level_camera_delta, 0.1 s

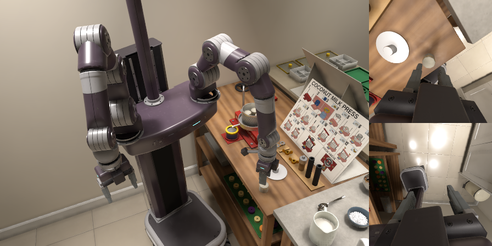R -281 734 594, 1 100 -1, -83 0 -56, 78. L 232 980 809, 0 100 0, -52 0 -85, 40. Base. Camera 1831, -7 63 78, 99 11 0

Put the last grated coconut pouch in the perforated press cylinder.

R500500500500500500500 L500500500500500500518 B500500500
